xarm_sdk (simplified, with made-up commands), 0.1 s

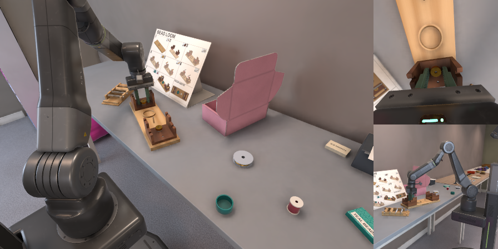R 476 306 46, 0 0 -100, -92 40 0, 34. Base. Camera 54 -440 514, 55 59 -59, 72 -70 -3
arm.set_servo_cartesian([476.0, 305.9, 46.3, -179.7, -0.1, -113.3])
arm.set_gripper_position(259)
base.move(0.0, 0.0, 0.0)

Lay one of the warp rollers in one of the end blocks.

arm.set_servo_cartesian([475.7, 305.1, 55.2, -179.7, 0.0, -113.3])
arm.set_gripper_position(313)
